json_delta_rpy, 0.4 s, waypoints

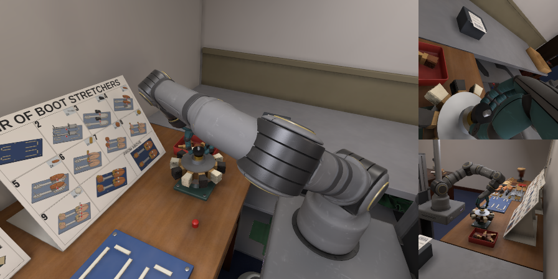R 415 -42 130, 1 -1 -100, -78 -63 0, 30, tips 14 17 104, 20 59 106, 5 59 105. Base. Camera 209 430 486, 30 -80 -53, -92 -38 6

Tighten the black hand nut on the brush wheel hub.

{"arm": {"position": {"x": -0.1, "y": 0.8, "z": 1.0}, "rotation": {"roll": 0.2, "pitch": -0.2, "yaw": 0.3}, "grip": 0.53, "thumb": {"thumb_x": -1.1, "thumb_y": -4.8, "thumb_z": 0.1}, "index": {"index_x": 0.0, "index_y": 8.0, "index_z": 0.0}, "middle": {"middle_x": 0.0, "middle_y": 7.5, "middle_z": 0.1}}, "base": {"forward": 0.0, "left": 0.1, "turn_left": 0.0}}
